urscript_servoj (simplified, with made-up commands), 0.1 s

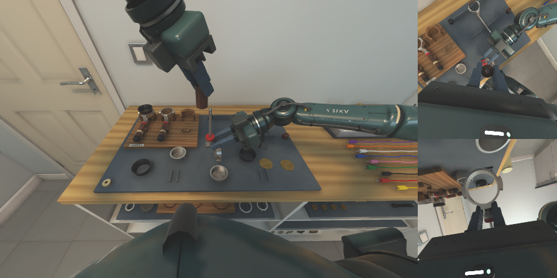R joints 91 60 -103 116 -33 36 108, 402 -69 152, -1 90 -43, -100 -1 0, 20. L joints 135 24 -99 105 -59 63 23, 388 -38 334, 26 -41 -88, -84 -54 0, 23. Torso joints 385. Base. Camera 111 -12 456, 71 -10 -70, -14 -99 0
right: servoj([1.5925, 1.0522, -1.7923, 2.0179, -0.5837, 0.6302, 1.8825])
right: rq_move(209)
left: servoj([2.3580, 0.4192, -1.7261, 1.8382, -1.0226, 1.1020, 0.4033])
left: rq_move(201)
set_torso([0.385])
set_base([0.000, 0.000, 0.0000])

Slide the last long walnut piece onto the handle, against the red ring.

right: servoj([1.5917, 1.0536, -1.7910, 2.0182, -0.5822, 0.6308, 1.8811])
right: rq_move(255)
left: servoj([2.3556, 0.3987, -1.7282, 1.8195, -1.0247, 1.1067, 0.4014])
left: rq_move(254)
set_base([0.000, 0.000, -0.0001])
